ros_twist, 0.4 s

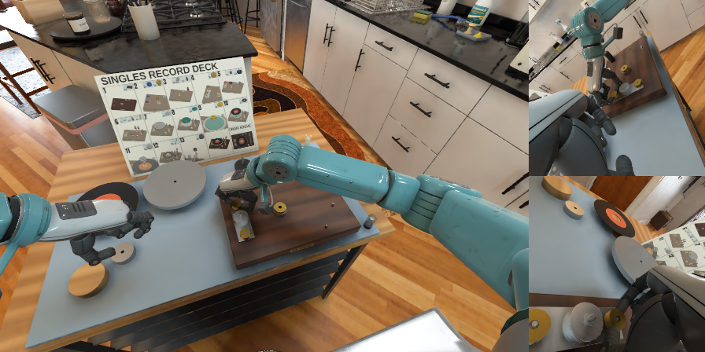R 486 -62 62, 0 0 -100, 65 76 0, 10, tips 17 29 106, 18 64 107, 7 45 63. L 387 151 173, 1 0 -100, -42 91 0, 19, tips 17 -23 106, 17 -70 108, 6 -44 74. Base. Head -18 49. Camera 143 -24 561, 63 -20 -75, -30 -95 0

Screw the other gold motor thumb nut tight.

right_twist: {linear: {x: 0.000, y: 0.002, z: -0.002}, angular: {x: -0.02, y: 0.01, z: 0.70}}
right_gripper: {position: 0.013}
right_thumb: {thumb_x: -0.005, thumb_y: -0.025, thumb_z: 0.010}
right_index: {index_x: -0.005, index_y: 0.028, index_z: 0.011}
right_middle: {middle_x: 0.000, middle_y: 0.000, middle_z: 0.003}
left_twist: {linear: {x: 0.000, y: 0.000, z: 0.000}, angular: {x: 0.00, y: 0.00, z: 0.00}}
left_gripper: {position: 0.019}
left_thumb: {thumb_x: 0.000, thumb_y: 0.000, thumb_z: 0.000}
left_index: {index_x: 0.000, index_y: 0.000, index_z: 0.000}
left_middle: {middle_x: 0.000, middle_y: 0.000, middle_z: 0.000}
cmd_vel: {linear: {x: 0.000, y: 0.000}, angular: {z: 0.000}}
head: {pan: 0.00, tilt: 0.00}
